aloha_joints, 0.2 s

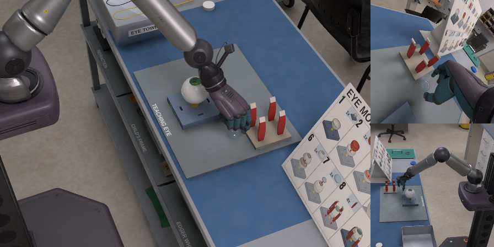R joints -8 54 -37 95 4 12 49, 580 -237 55, 0 0 -100, 48 -88 0, 32, tips 15 15 124, 15 79 126, 6 43 75, -10 40 66, -21 39 60. Torso joints 735. Base. Camera 33 -1201 1295, 26 61 -75, 92 -39 -1
[-0.146, 0.943, -0.644, 1.655, 0.062, 0.214, 0.856, 0.33, 0.015, 0.015, 0.124, 0.015, 0.079, 0.126, 0.006, 0.043, 0.075, -0.010, 0.040, 0.066, -0.021, 0.039, 0.060, 0.735, 0.000, 0.000, 0.000]

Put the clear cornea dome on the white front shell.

[-0.138, 0.987, -0.634, 1.633, 0.070, 0.208, 0.864, 0.33, 0.015, 0.015, 0.124, 0.015, 0.079, 0.125, 0.006, 0.043, 0.074, -0.010, 0.040, 0.067, -0.021, 0.039, 0.060, 0.735, 0.000, 0.000, 0.000]
